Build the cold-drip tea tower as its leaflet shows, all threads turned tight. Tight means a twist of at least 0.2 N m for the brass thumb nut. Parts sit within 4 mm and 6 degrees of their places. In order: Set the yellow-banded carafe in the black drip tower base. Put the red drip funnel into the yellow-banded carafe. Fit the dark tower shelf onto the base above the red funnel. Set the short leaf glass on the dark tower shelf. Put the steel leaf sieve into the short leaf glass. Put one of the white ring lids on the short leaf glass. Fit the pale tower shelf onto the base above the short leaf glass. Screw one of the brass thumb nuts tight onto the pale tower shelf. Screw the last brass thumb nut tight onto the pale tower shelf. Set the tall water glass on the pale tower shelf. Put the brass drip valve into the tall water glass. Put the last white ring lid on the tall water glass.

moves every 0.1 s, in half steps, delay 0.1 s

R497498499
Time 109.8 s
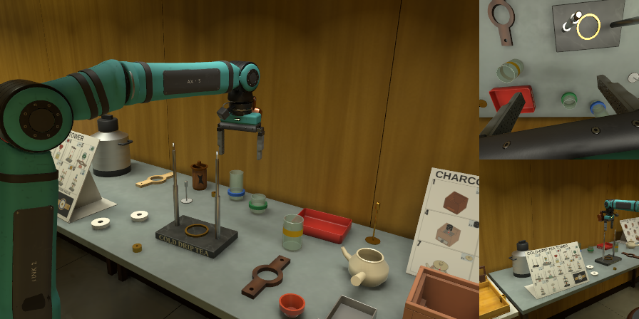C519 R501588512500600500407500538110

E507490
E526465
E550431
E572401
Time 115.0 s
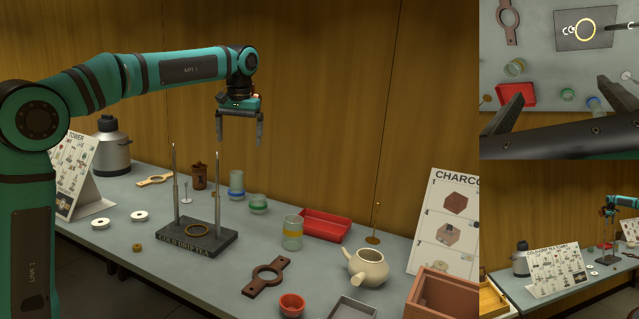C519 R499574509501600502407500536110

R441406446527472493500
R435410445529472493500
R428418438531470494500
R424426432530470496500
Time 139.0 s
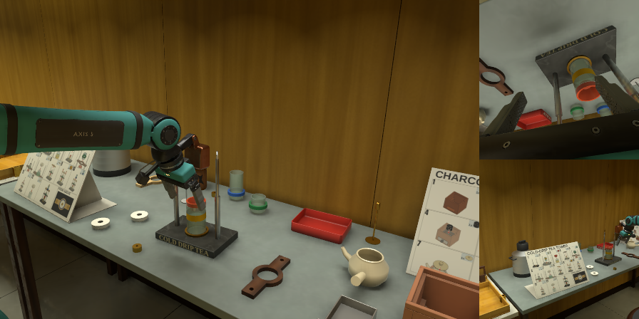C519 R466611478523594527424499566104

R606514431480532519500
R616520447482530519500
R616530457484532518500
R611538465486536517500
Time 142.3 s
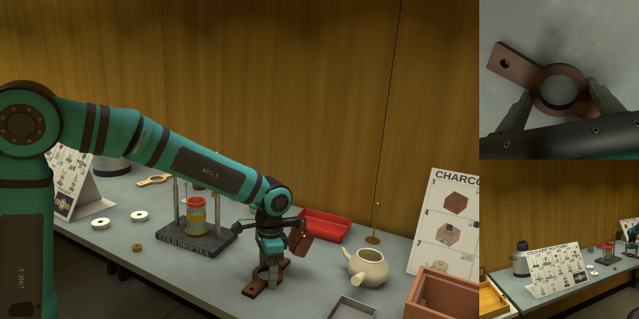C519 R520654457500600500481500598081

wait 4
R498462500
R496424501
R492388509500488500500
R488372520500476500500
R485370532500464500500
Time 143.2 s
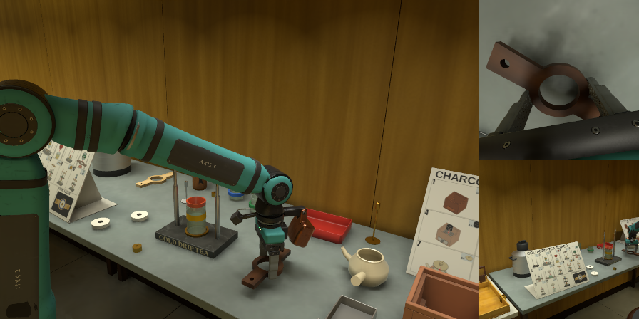C519 R519644458500600500479500598081

R484372539500458500500
R483376541500454500500
R483382543502454501500
R480386542502454501500
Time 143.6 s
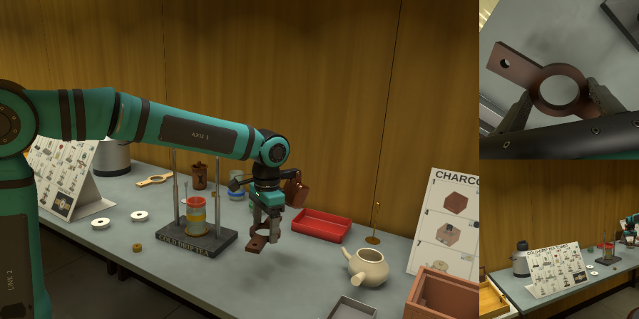C519 R517623464500600499457501590081

R478388543502454501500
R472388542500452500500
R468388541500452500500
R461390540500452500500
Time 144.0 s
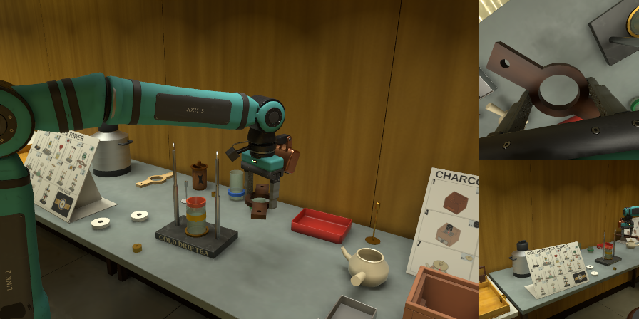C519 R514603471500600500433500575081

R455392540500454500500
R445394540500454500500
R433396541501454502500
R423404539501452502500
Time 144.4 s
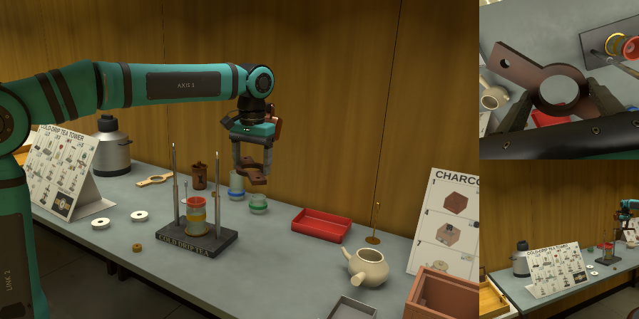C519 R507585479501600500415501553081

R418414537501452502500
R417432534500452500500
R419448535500454500500
R423468535500454500500
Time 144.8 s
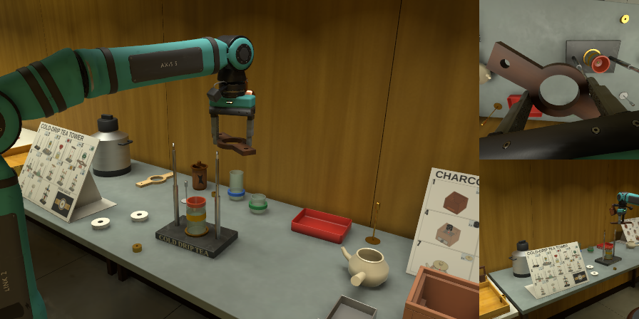C519 R494570485501600500403501526081

R425482535500452502500
R426498535500452502500
R428510540500454502500
R431530552500458500500
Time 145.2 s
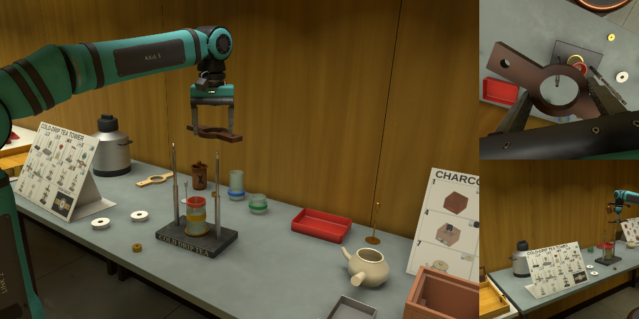C519 R481566492501600500400501497081

R436542562500464500500
R450548561500474500500
R467542550502486500500
R482528530
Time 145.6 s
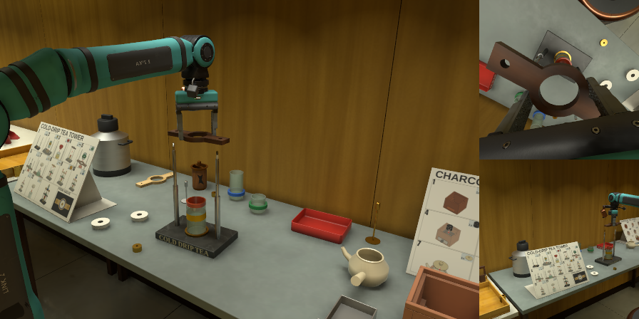C519 R470572502501600499403501475081

hold
R497502503
hold
hold
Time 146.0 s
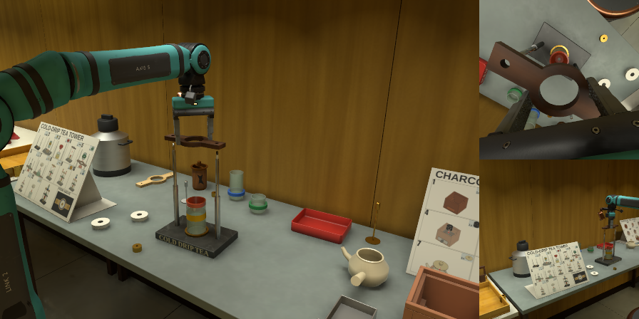C519 R468576506501600500404501473081

R501500498
R501504498500498500500
R499508498
R499510498
R499512498
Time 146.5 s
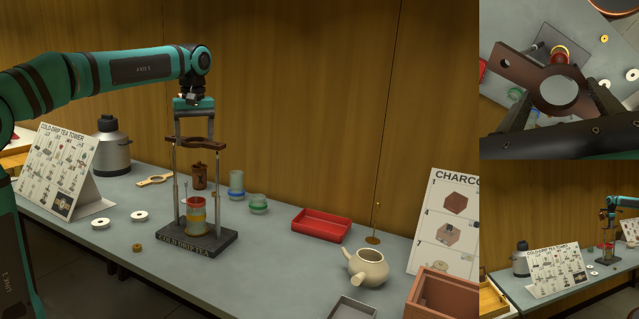C519 R468577506501600500404501472081

R499512498
R499512498
R498512499
R498512499
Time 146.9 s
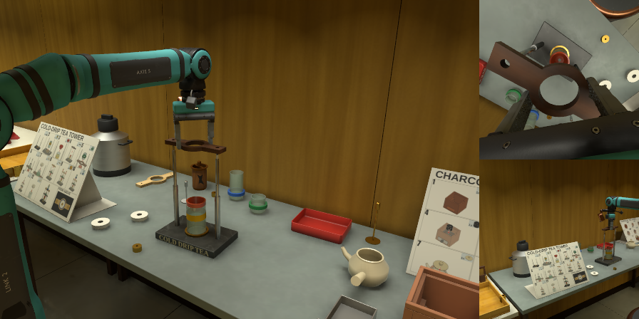C519 R468579506501600500404501472081

R498512499
R499510498
R499510498
R499512498
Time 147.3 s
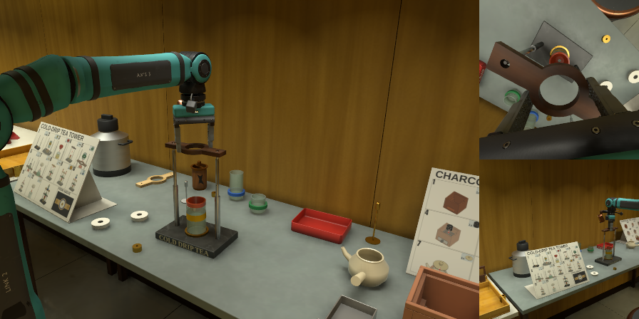C519 R468582506501600500404501472081

R499512498
R499512498
R498510499
R498508499
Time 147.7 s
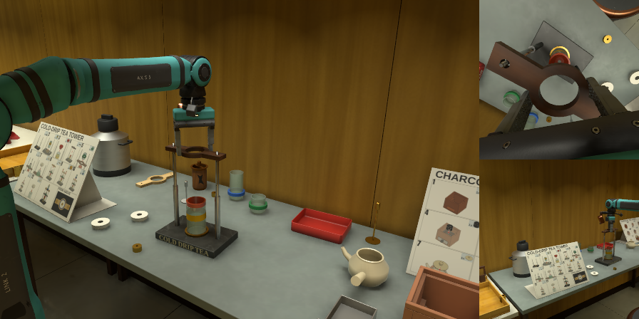C519 R468584505500600500404501472081

hold
hold
hold
R499524498
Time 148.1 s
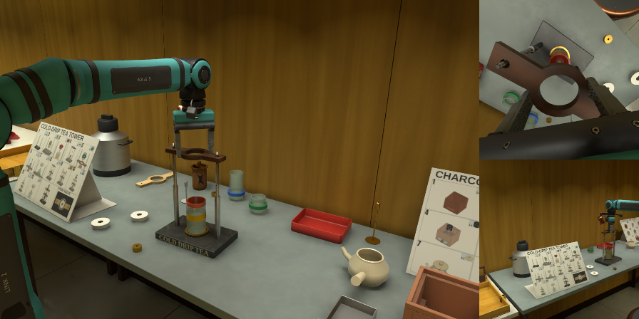C519 R468586506501600500404501472081

R499552498
R499574498
R498580499
R498580499
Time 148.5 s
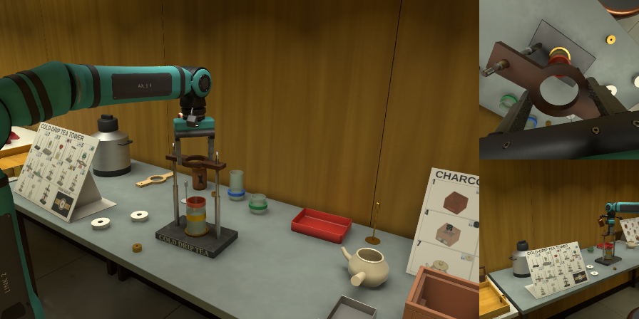C519 R468593506500600500404500472081

R499578498
R499568498
R499556498
R498538499
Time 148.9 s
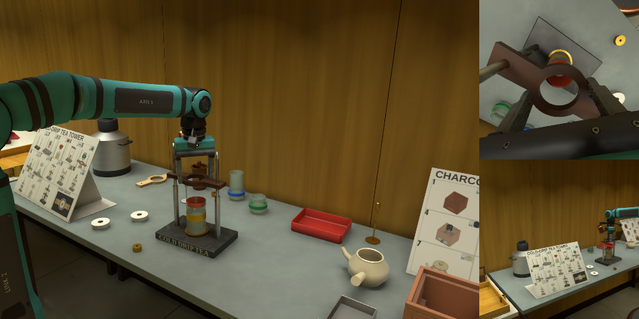C519 R468607506500600500404500472081

R498526499
R498514499
hold
R499500498
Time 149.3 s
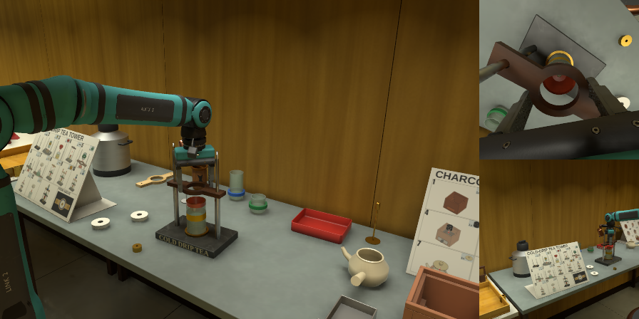C519 R468613506501600500404501472081

hold
hold
R499498498500500500517
hold
hold
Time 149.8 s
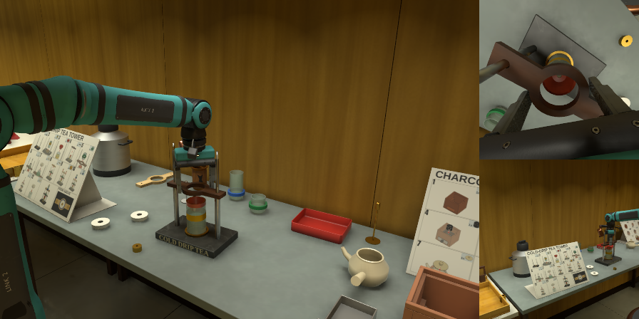C519 R468613505501600500404501472097

hold
R500498500
hold
hold
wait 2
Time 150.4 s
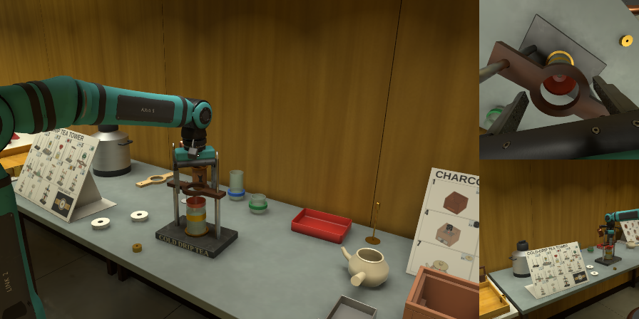C519 R468613506500600500404500472098

R499466498
R500434500500502500500
R509414511504510501500
R521416527508520502500
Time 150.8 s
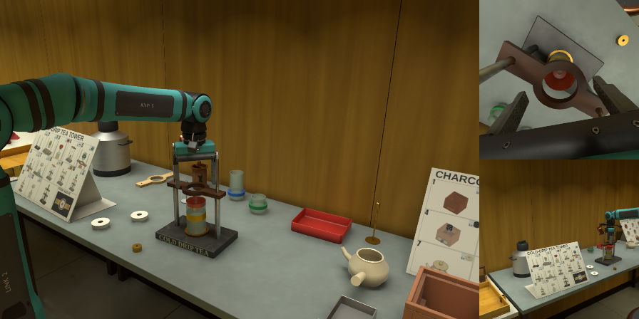C519 R468607506500600500404501473098

R535438545512530503500
R543460553516536502500
R548480560518538501500
R552490563518540500482
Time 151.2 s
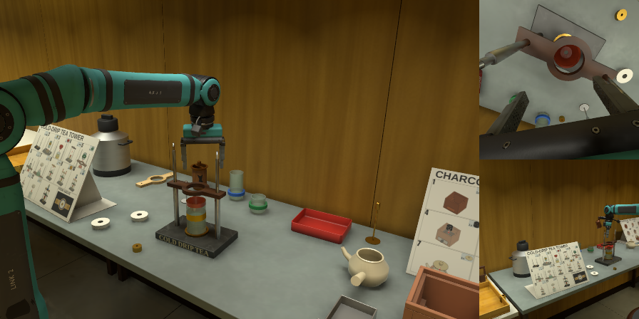C519 R474597513499600507400500490098

R556500566518540499500
R559508569520540498500
R562520573522540497500
R563528575522540496500
